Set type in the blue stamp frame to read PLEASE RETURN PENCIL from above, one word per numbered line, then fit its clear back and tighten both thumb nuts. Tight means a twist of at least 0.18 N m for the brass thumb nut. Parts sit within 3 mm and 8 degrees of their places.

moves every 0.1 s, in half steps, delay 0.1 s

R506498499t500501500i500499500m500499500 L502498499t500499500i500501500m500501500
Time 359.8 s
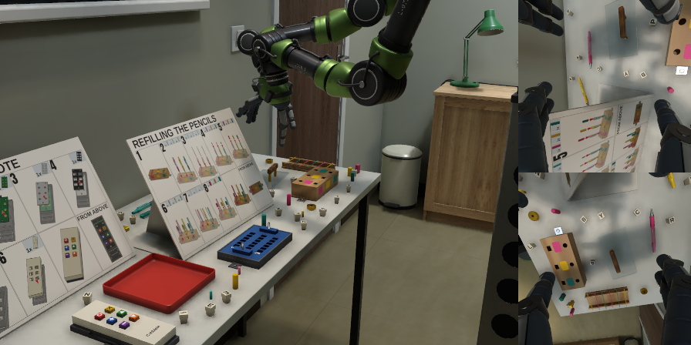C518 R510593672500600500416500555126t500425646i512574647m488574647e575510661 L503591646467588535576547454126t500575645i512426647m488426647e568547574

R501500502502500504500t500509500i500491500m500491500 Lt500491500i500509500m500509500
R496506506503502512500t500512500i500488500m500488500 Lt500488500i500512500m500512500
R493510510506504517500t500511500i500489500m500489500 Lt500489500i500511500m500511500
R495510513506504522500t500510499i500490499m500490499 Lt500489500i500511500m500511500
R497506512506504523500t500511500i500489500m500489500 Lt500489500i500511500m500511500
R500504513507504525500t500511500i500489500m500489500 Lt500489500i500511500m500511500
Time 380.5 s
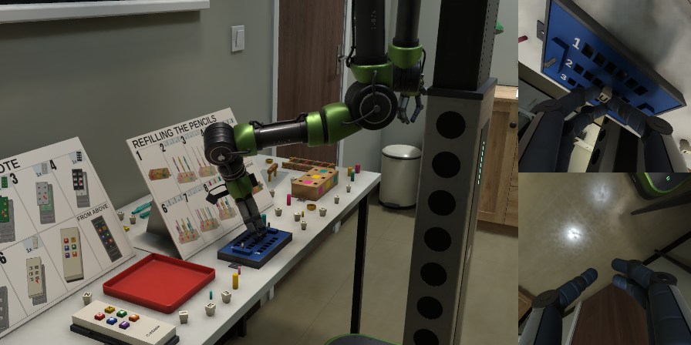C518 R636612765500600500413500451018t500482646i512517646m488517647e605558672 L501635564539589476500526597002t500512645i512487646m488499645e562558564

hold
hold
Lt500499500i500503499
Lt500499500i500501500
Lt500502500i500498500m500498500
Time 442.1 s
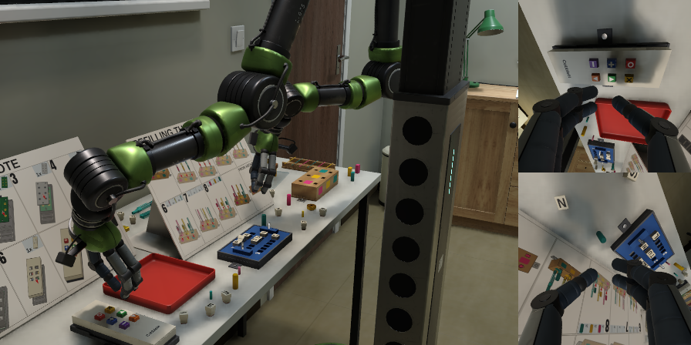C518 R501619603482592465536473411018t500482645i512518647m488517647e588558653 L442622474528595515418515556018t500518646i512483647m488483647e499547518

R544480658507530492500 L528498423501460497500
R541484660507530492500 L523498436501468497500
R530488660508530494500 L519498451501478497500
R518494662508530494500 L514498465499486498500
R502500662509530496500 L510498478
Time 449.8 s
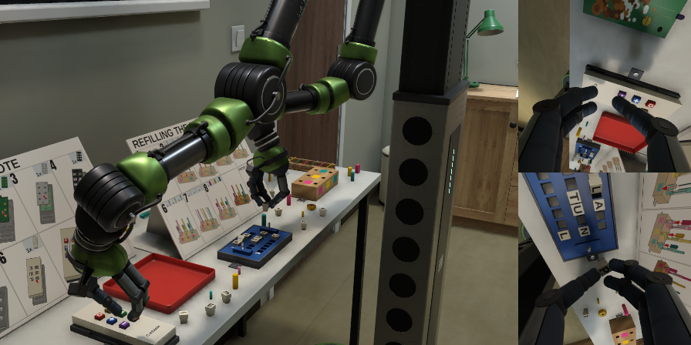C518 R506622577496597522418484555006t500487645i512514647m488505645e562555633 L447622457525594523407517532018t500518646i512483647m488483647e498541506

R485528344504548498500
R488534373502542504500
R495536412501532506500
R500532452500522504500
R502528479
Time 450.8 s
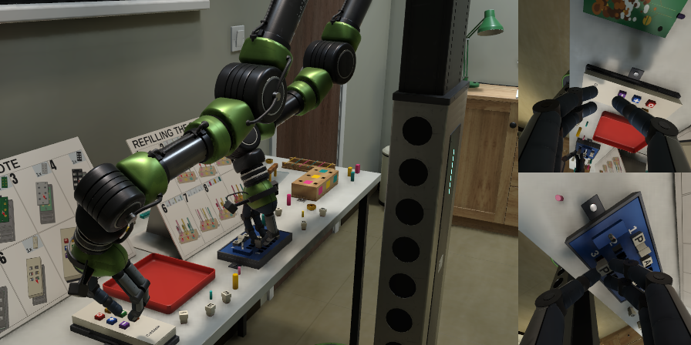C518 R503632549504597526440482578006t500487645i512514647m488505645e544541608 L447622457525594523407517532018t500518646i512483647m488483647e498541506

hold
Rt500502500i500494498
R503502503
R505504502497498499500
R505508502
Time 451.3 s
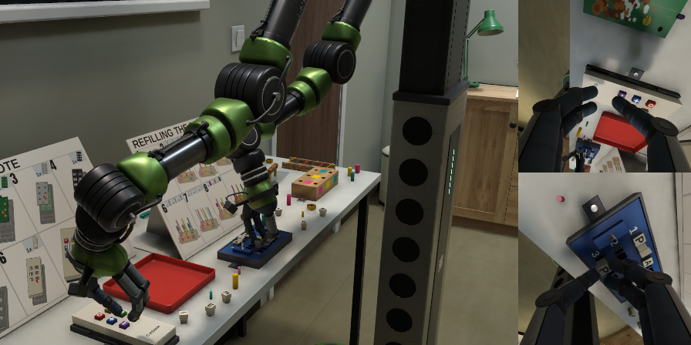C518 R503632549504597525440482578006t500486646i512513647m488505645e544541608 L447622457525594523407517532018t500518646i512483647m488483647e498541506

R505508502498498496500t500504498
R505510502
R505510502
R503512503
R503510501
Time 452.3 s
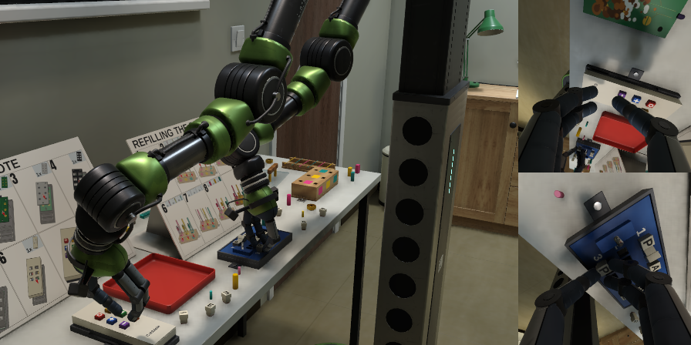C518 R504636549505597525439484578006t500486645i512513647m488505645e542539606 L447622457525594523407517532018t500518646i512483647m488483647e498541506

Rt500501500i500498500
Rt500499500i500501500m500501500
Rt500498500i500502500m500503500
Rt500496500i500503500m500504500
Rt500496500i500504500m500505500
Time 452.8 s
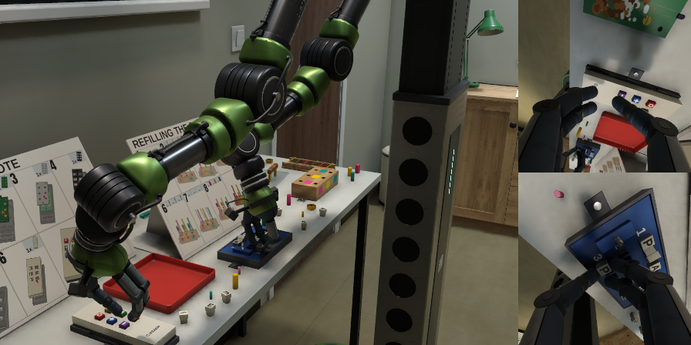C518 R504636549505597525439484578009t500485645i512515647m488507645e542539606 L447622457525594523407517532018t500518646i512483647m488483647e498541506

Rt500496500i500503500
Ri500501500m500502500
R503496501t500497500
R503488501
R503476501498494501500
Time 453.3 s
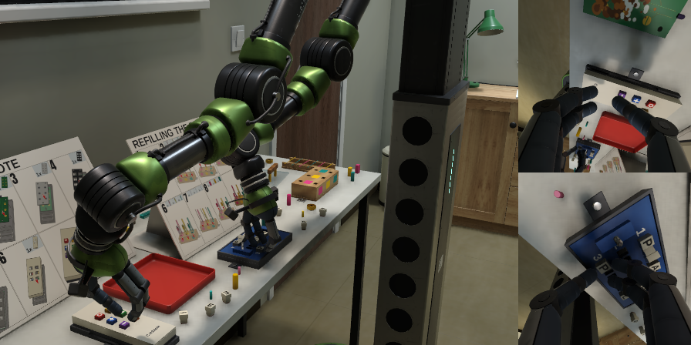C518 R504636549505597525439484578016t500481645i512518647m488510645e542539606 L447622457525594523407517532018t500518646i512483647m488483647e498541506

R503468503489472501500t500500501m500504501
R504464505481448498500t500501500m500506501
R503468507477428498500
R499472507475418498500t500501500m500504501
R497476508475416503500
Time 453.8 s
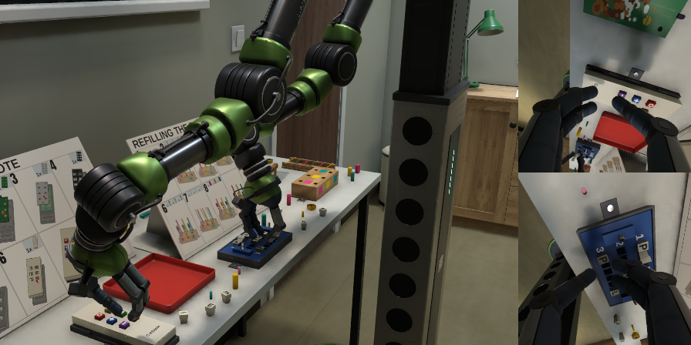C518 R504630549500599515419491558019t500481645i512518647m488516646e545543610 L447622457525594523407517532018t500518646i512483647m488483647e498541506

R493480510476414505500
R493484514479414507500
R491486515481414511500m500501500
R490488516483416515500
R490490516482416519500
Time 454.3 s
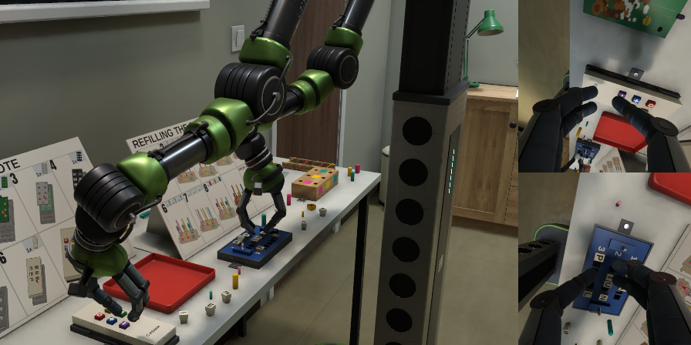C518 R501626551491600496400491501019t500481645i512518647m488517646e547545613 L447622457525594523407517532018t500518646i512483647m488483647e498541506

R489494518484416523500
R488496517486416526500
R489498518489418529500
R488498517490418531500
R488498517490420535500
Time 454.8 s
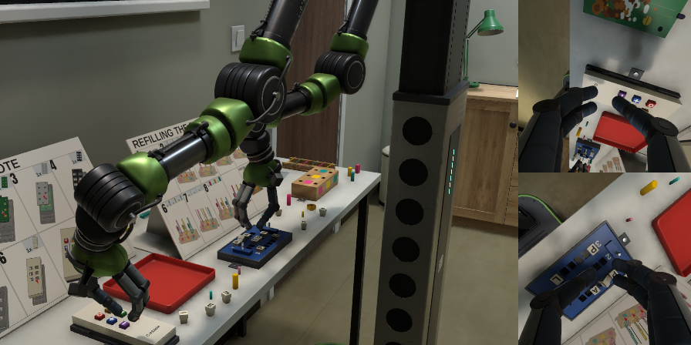C518 R498625554482596477420472447019t500481645i512518647m488517646e552549618 L447622457525594523407517532018t500518646i512483647m488483647e498541506

R488500517492420539500
R489502518493422543500
R487502519495422546500
R487502519496426548500
R486504517497428550500
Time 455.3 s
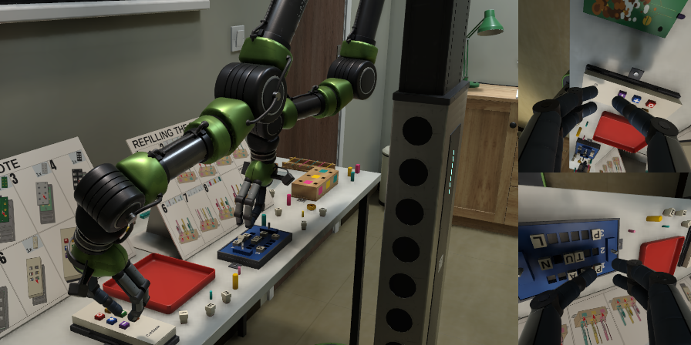C518 R495625557474588459471453417019t500481645i512517647m488517646e561554627 L447622457525594523407517532018t500518646i512483647m488483647e498541506

R488506517498430554500
R488508517500430557500
R490510516501434559500
R491514515501438559500
R496522511500448553500
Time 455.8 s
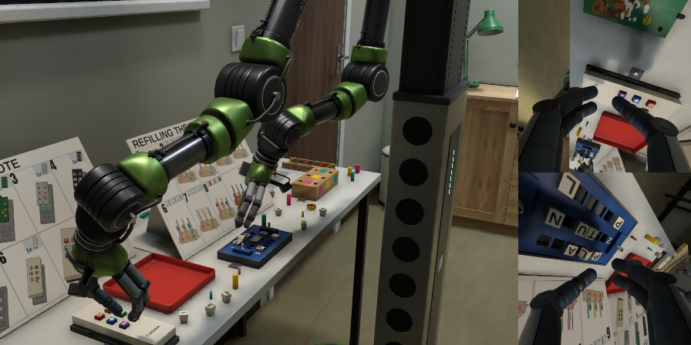C518 R491627560467576444533453418019t500481645i512517647m488517646e572558638 L447622457525594523407517532018t500518646i512483647m488483647e498541506

R499526507500462542500
R502522504499478527500
R503512501500490513500
R503504501
hold
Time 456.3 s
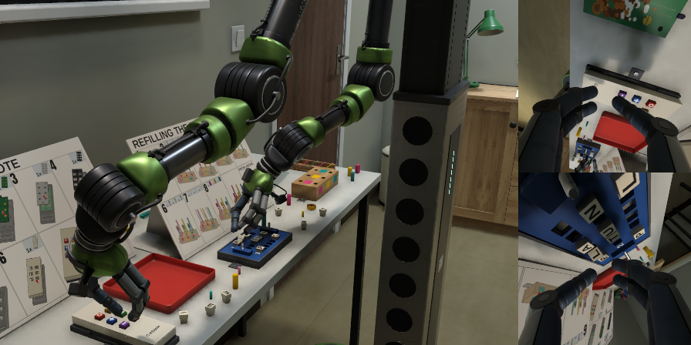C518 R491631561464568437560465428019t500481645i512517647m488517646e577558644 L447622457525594523407517532018t500518646i512483647m488483647e498541506

hold
R501504502
R503510501
R503516501499498498500
R503518501
R502520504
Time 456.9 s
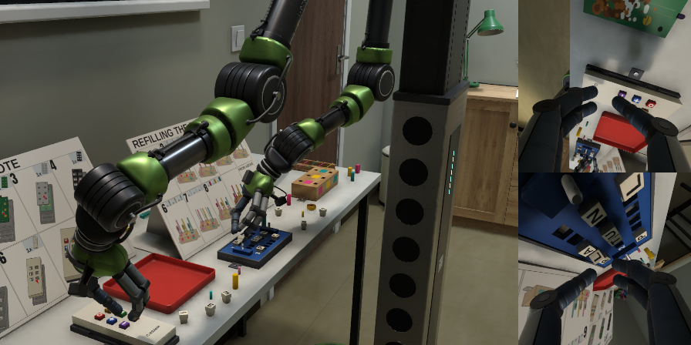C518 R491632561464568437560465428019t500481645i512517647m488517646e577558643 L447622457525594523407517532018t500518646i512483647m488483647e498541506

R502518504
R503514503
hold
R502502499
hold
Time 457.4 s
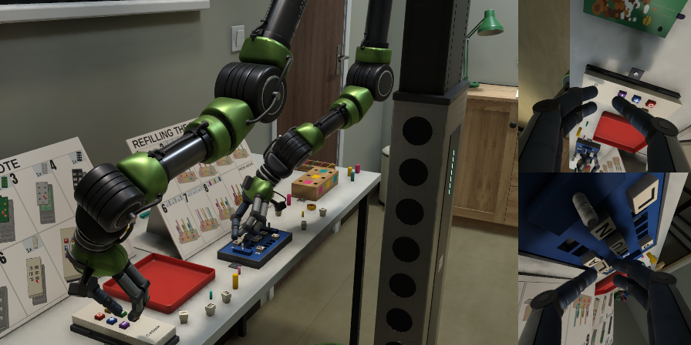C518 R491635561465568436560464428018t500482645i512517647m488517646e576558643 L447622457525594523407517532018t500518646i512483647m488483647e498541506

hold
R503502501502500504500
R502502499503498507500t500502499i500497499m500498499
R504502498505494511500t500503499i500496499m500497499
R504500498507492515500t500503499
hold
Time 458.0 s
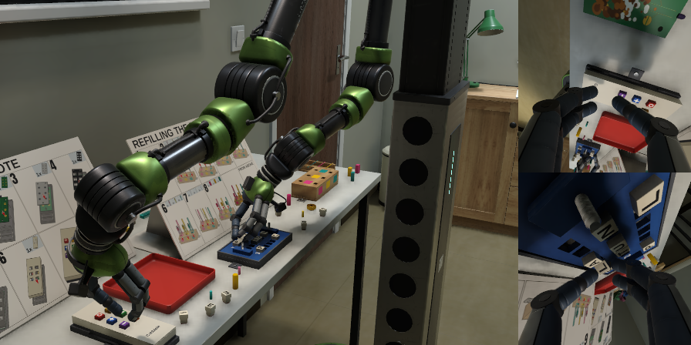C518 R491636561463568437562467429015t500484644i512516646m488516646e576558643 L447622457525594523407517532018t500518646i512483647m488483647e498541506

R503498501503496507500
hold
hold
hold
Rt500502500i500498499m500499500
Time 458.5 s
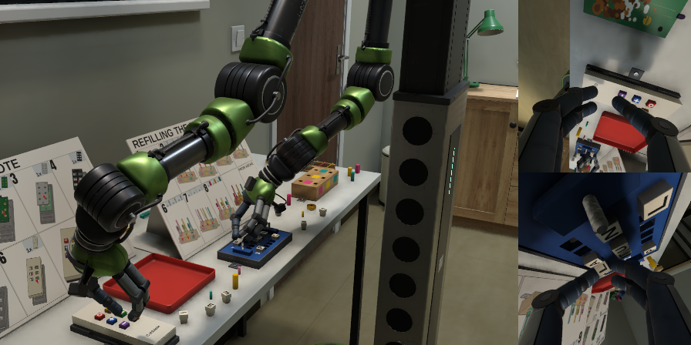C518 R491636561462568437566472430013t500485644i512515646m488515645e576558643 L447622457525594523407517532018t500518646i512483647m488483647e498541506

hold
Ri500497499m500498500
Rt500502499
Rt500503499i500497499
Rm500499500
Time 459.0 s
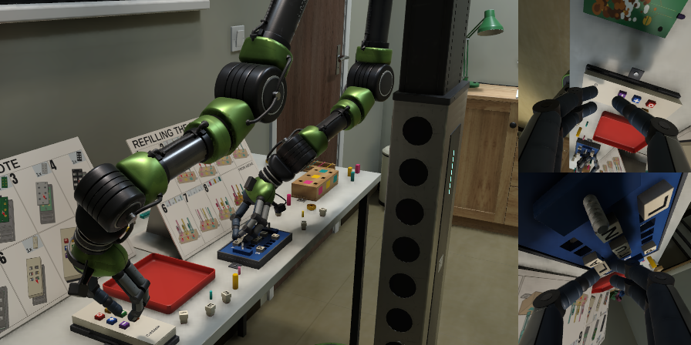C518 R491636561462568437566472430011t500486644i512514646m488513645e576558643 L447622457525594523407517532018t500518646i512483647m488483647e498541506

R503496501
R504488505i500496499
R505478506
R504466505
R514458520513500494500
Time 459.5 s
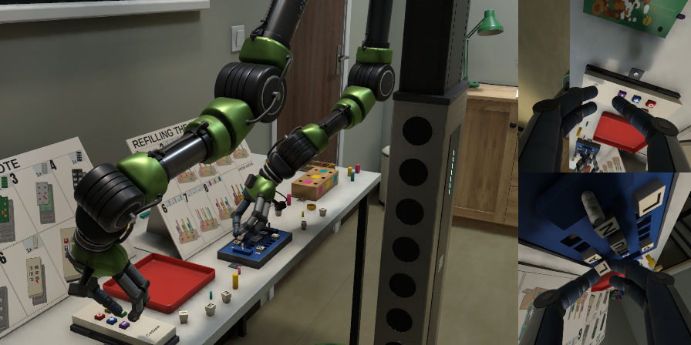C518 R491634562462568437565472430010t500486644i512514646m488512645e577558644 L447622457525594523407517532018t500518646i512483647m488483647e498541506

R532456549532500483500
R552464579553502471500
R566478600565502463500m500499500
R572488608571502458500
R576496612575500457500
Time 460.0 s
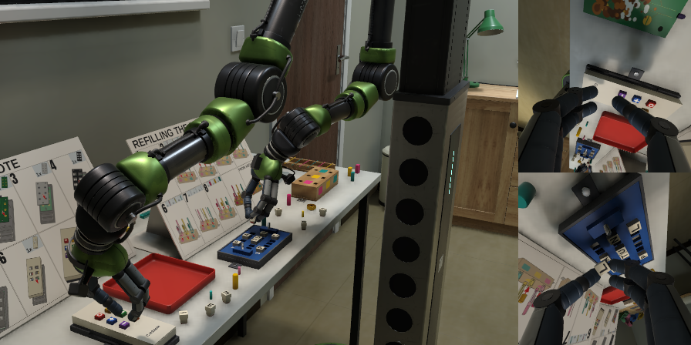C518 R498627572471585456562482424010t500486644i512514646m488512645e581558647 L447622457525594523407517532018t500518646i512483647m488483647e498541506

R571510606575500457500
R563532592574500459500
R547548569562502467500
R527552540542502476500
R513540518523502487500
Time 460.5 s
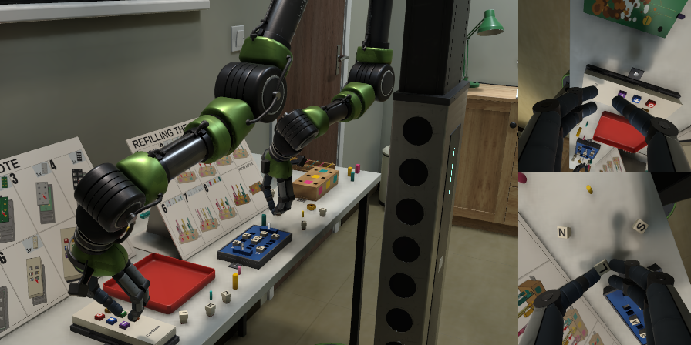C518 R512632595500600507559506420009t500486644i512514646m488512645e577558643 L447622457525594523407517532018t500518646i512483647m488483647e498541506

hold
R503510503504500498500
hold
hold
hold
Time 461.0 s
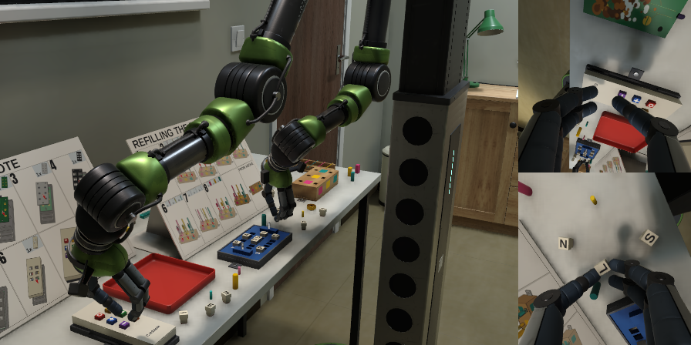C518 R513637596504599514559509420009t500486644i512514646m488512645e574558639 L447622457525594523407517532018t500518646i512483647m488483647e498541506

hold
R500502500502500499500
R500506500503500497500
R501510502
R503512501
R503514501502500499500
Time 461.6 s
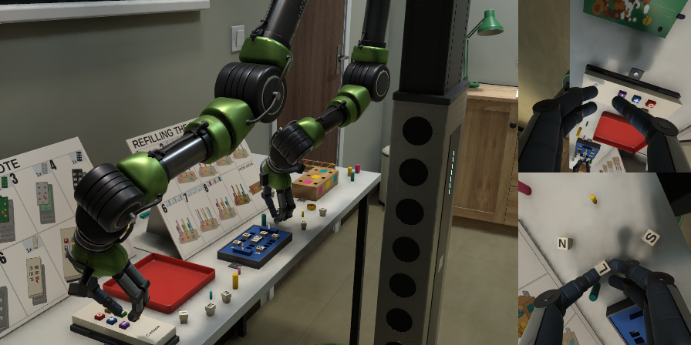C518 R513638596506599515559509420009t500486644i512514646m488512645e573558638 L447622457525594523407517532018t500518646i512483647m488483647e498541506

R502512499
R503510501
hold
hold
hold
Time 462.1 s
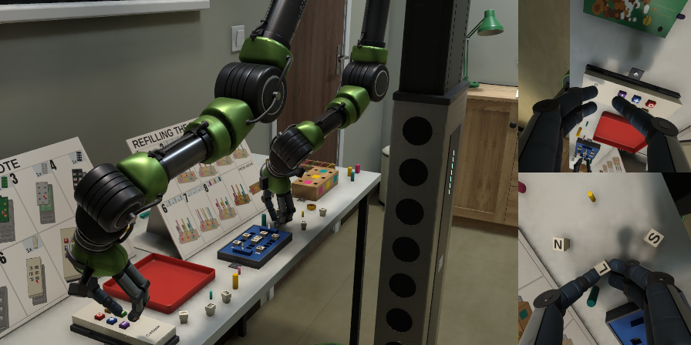C518 R513640596506599516559509420009t500486644i512514646m488512645e572557637 L447622457525594523407517532018t500518646i512483647m488483647e498541506

Ri500497499
Rt500501500i500499500
Rt500499500i500501500m500501500
Rt500498500i500502500m500503500
Rt500497500i500503500m500504500
Rm500503500
Rt500498500m500503500
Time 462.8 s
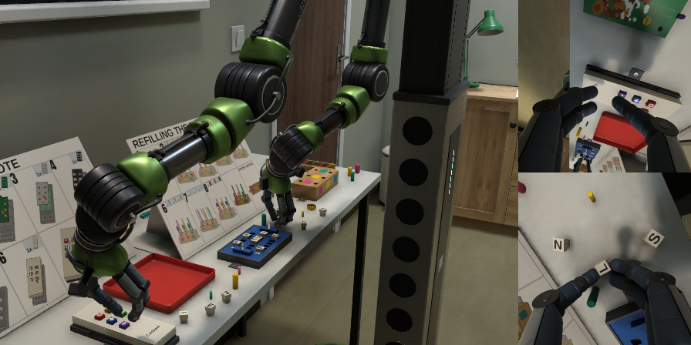C518 R513640596506599516559509420013t500485644i512516646m488514645e572557637 L447622457525594523407517532018t500518646i512483647m488483647e498541506

Rt500497501i500502500m500503501
R501498502496500502500m500503501
R503498503485498505500m500503501
R505496506472494511500t500498500
R507494510460492514500t500499500
R508492512455492517500
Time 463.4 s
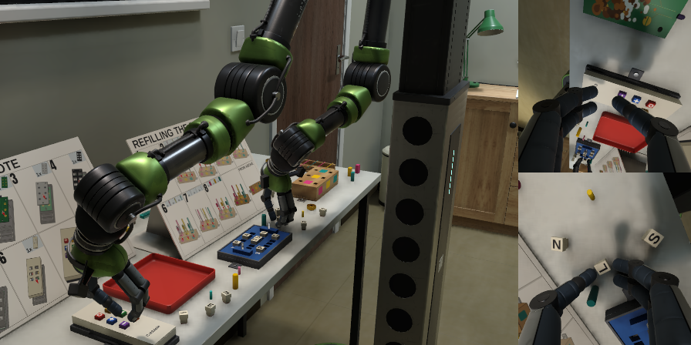C518 R513640596504600509560505420021t500481645i512519646m488518646e575558640 L447623457525594523407517532018t500518646i512483647m488483647e498541506

R508492512455494517500
R507494510456494518500
R506496508459494517500
R505498506463494515500
R504498505
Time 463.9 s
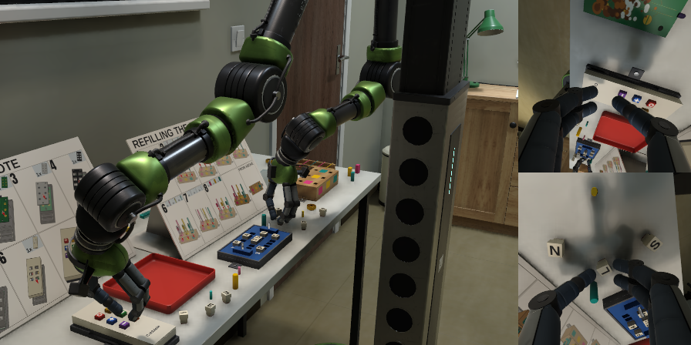C518 R514639597493598481564490424021t500480645i512519646m488519646e588558655 L447622458525594523407517532018t500518646i512483647m488483647e498541506

R503498503487498506500
hold
R501498502498500501500
hold
hold
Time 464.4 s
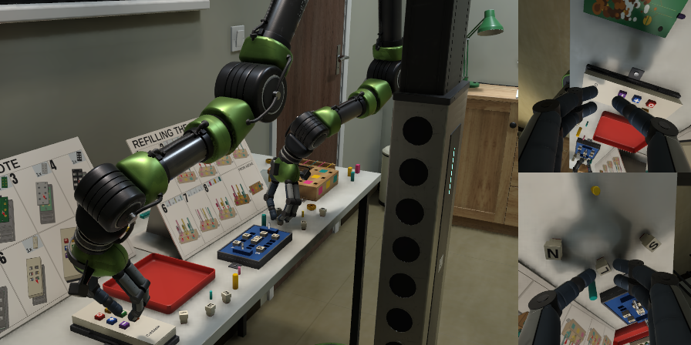C518 R514638598489594468566483427021t500480645i512519646m488519646e593557659 L447622457525594523407517532018t500518646i512483647m488483647e498541506

R503500501t500504500i500495500m500496500
hold
Rm500495500
Rt500504500i500495500m500495500
Rt500504500i500495500m500495500
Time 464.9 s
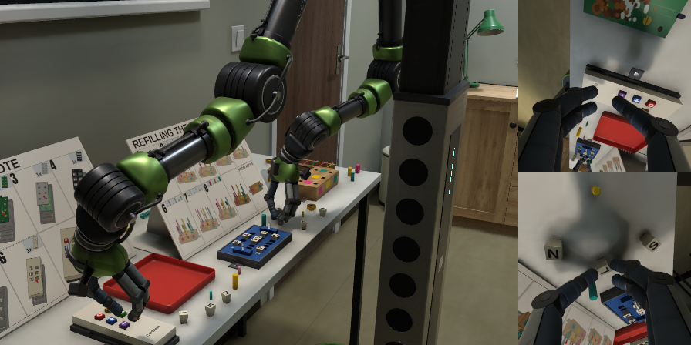C518 R514638598489594467566483427014t500484645i512515646m488515646e593557659 L447622457525594523407517532018t500518646i512483647m488483647e498541506

Rm500495500
Rt500499500i500501500m500495500
Ri500501499m500495500
Rm500495500
Rt500501500i500498500m500500499
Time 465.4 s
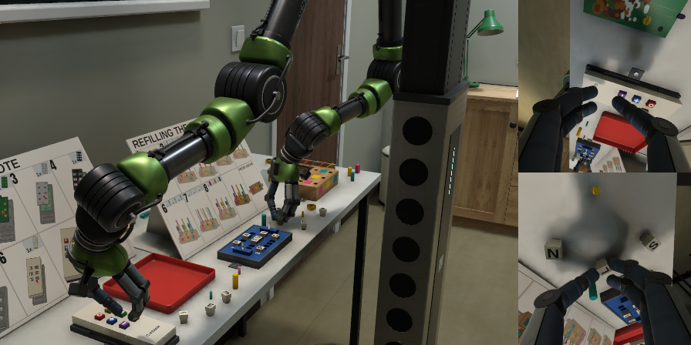C518 R514638598489594467566483427010t500484645i512514647m488508647e593557659 L447622457525594523407517532018t500518646i512483647m488483647e498541506

Rt500505499i500495499m500499499
hold
hold
Ri500495499m500498500
hold
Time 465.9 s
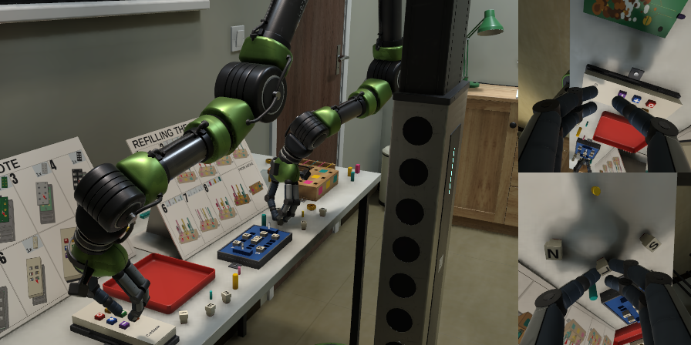C518 R514639598489594468566483427007t500486645i512513647m488506646e593557659 L447622457525594523407517532018t500518646i512483647m488483647e498541506

Ri500494498
R503492501t500504499
R503482501
R496456491
R483424473499502498500
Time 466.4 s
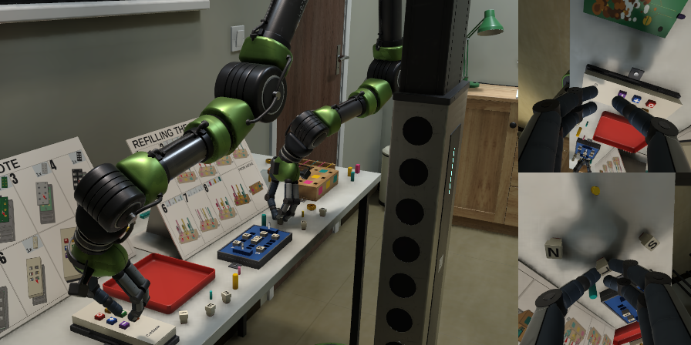C518 R514637598489594467566483427005t500486645i512513647m488505646e593557659 L447622457525594523407517532018t500518646i512483647m488483647e498541506

R462418441498504496500
R442440408498506496500
R426470382497506495500
R417488369
R416498367497504495500
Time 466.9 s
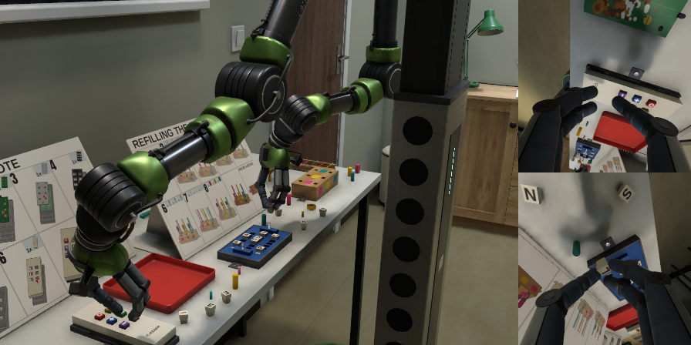C518 R506626585489594467564481426005t500486645i512513647m488505646e584558651 L447622458525594523407517532018t500518646i512483647m488483647e498541506

R421506371498506496500
R436516395
R458526433497504499500
R481530469
R495526489
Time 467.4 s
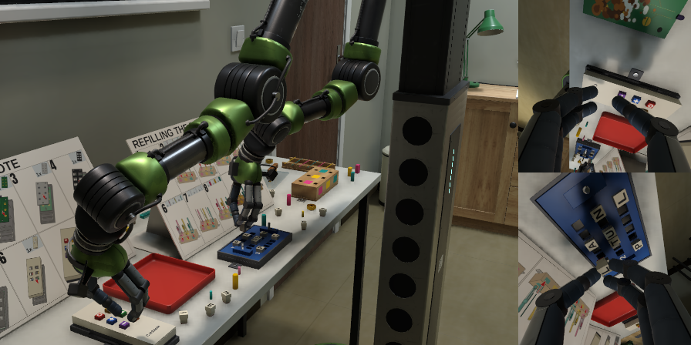C518 R490628561491594466561479424005t500486645i512513647m488505646e564555629 L447623457525594523407517532018t500518646i512483647m488483647e498541506

R502518499
hold
hold
hold
hold
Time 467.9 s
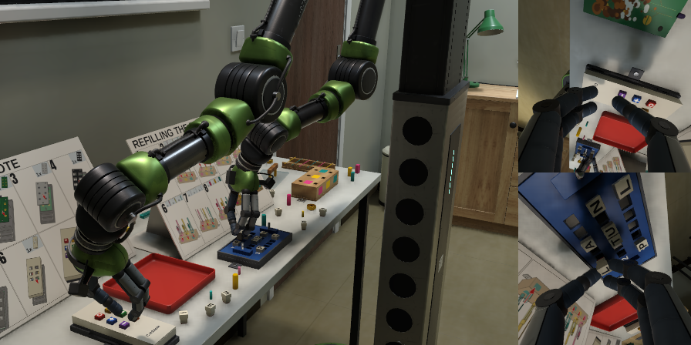C518 R490632559491593466561478424005t500486645i512513647m488505646e562554627 L447622458525594523407517532018t500518646i512483647m488483647e498541506

R502500499
R503504501501496502500
R503506501501494502500
R503508501500494504500
R503510501
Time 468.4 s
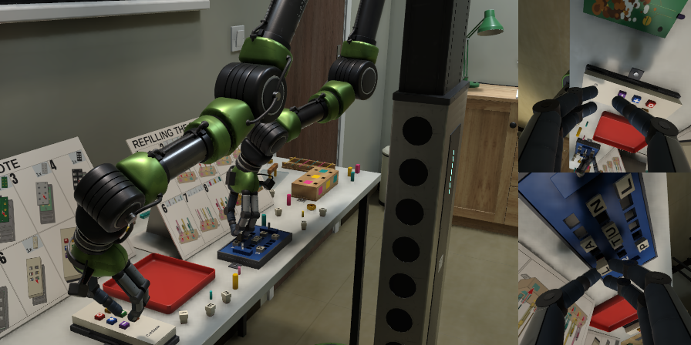C518 R490632559491594466562478424005t500486645i512513647m488505646e562554627 L447622457525594523407517532018t500518646i512483647m488483647e498541506

R503512501499498503500
R501512502
R500510500
R500508500
hold
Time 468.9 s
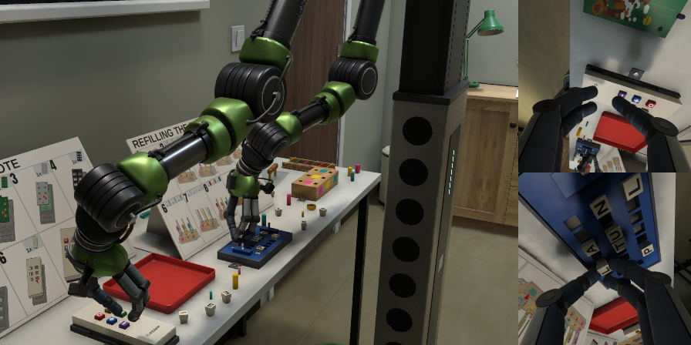C518 R489635559490593465564479426005t500486645i512513647m488505646e562554627 L447622457525594523407517532018t500518646i512483647m488483647e498541506

R503502501
hold
hold
hold
hold
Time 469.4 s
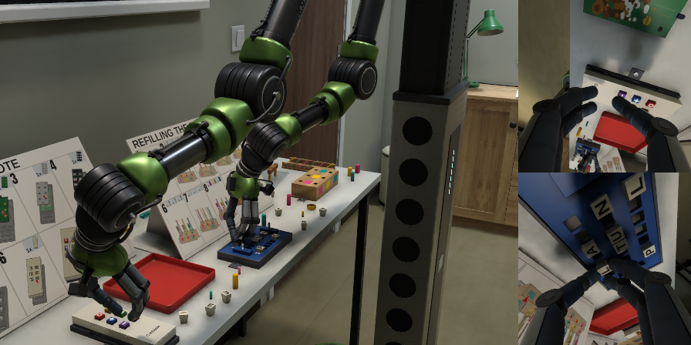C518 R489635559490593465564479426005t500486645i512513647m488505646e562554627 L447622457525594523407517532018t500518646i512483647m488483647e498541506

hold
Rt500502499i500496499
Rt500501500i500499500
Rt500499500i500501500m500501500
Rt500498500i500502500m500503500
Rt500496500i500503500m500504500
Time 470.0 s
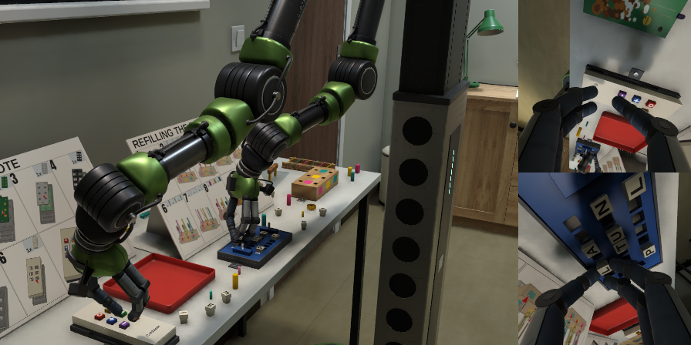C518 R489635559490593465564479426007t500486646i512515648m488505646e562554627 L447622457525594523407517532018t500518646i512483647m488483647e498541506

Rt500495500i500504500m500507501
Rt500494500i500503499m500509501
Ri500501499m500508501
Rt500495500m500506500
hold
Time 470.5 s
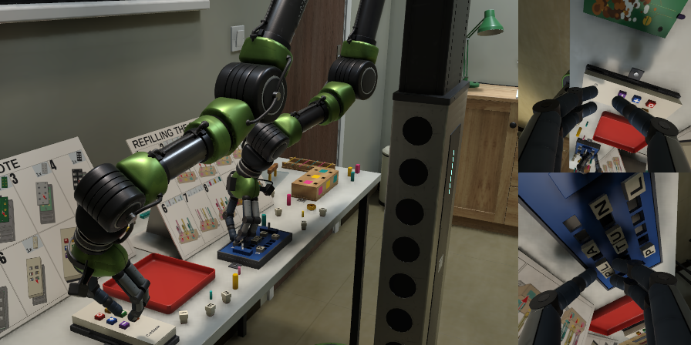C518 R489635559490593465564479426018t500481645i512518647m488514647e562554627 L447622457525594523407517532018t500518646i512483647m488483647e498541506

R503496501t500497501m500502500
R503486501t500497501
R503468505500502500500
R506432523504510498500t500500501
R511402548505522497500t500503500
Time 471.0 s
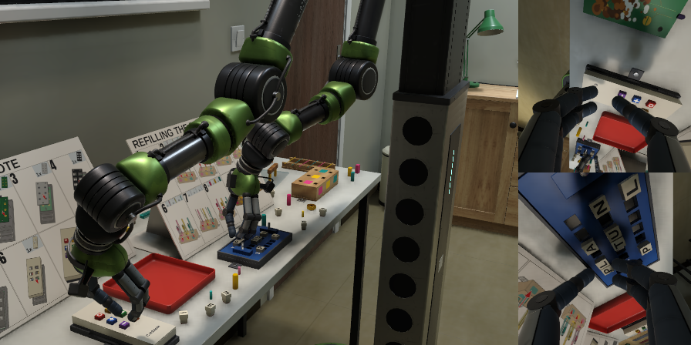C518 R490633560490593465563479425022t500478646i512518647m488517646e562554627 L447622457525594523407517532018t500518646i512483647m488483647e498541506

R521402587506532495500t500504500
R529422619506540495500
R533446643506542495500
R536460653507544497500
R536466658507544497500
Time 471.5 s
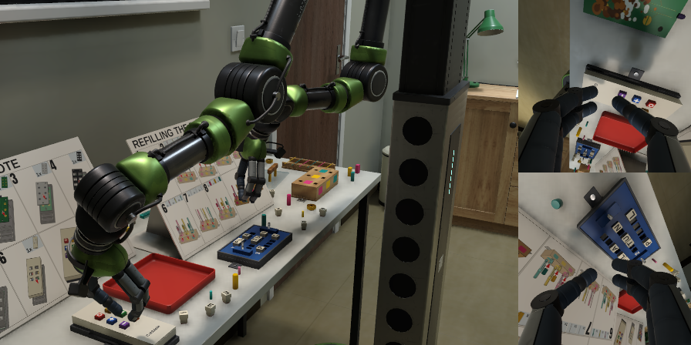C518 R494616580485595472543481412018t500482646i512518647m488517646e571557638 L447622457525594523407517532018t500518646i512483647m488483647e498541506

R536470659507544497500
R538470659505544497500
R538472659506544499500
R538470659506544499500
R536472659504546500500
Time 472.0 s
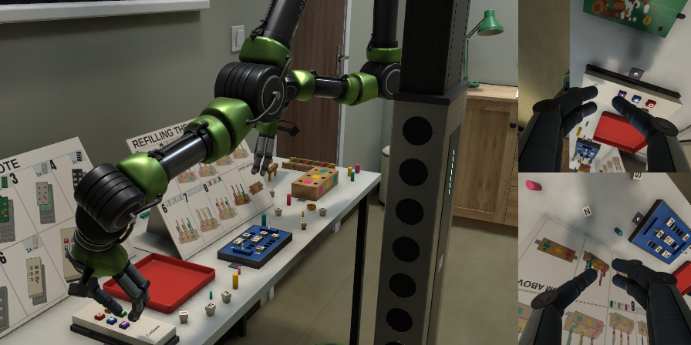C518 R501610612480596481513483402018t500482646i512518647m488517646e586558651 L447622457525594523407517532018t500518646i512483647m488483647e498541506

R536472659505546502500
R529474658503546503500
R511480658504544505500
R486492656504544505500
R453508645504544505500
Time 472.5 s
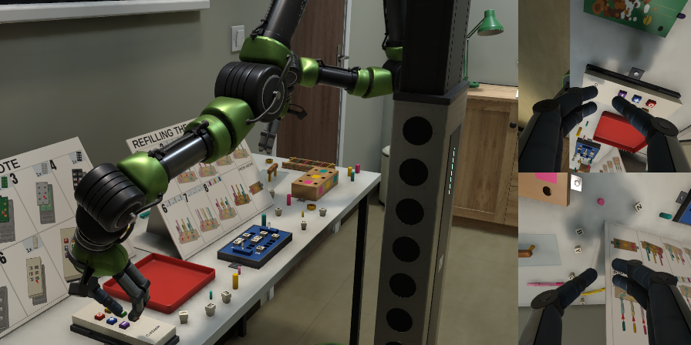C518 R506604645474596490483485403018t500482646i512518647m488517646e601556653 L447622457525594523407517532018t500518646i512483647m488483647e498541506

R422522631503546505500
R397532616503546505500
R384538607502544508500
R377540601502542508500
R375544597502538508500
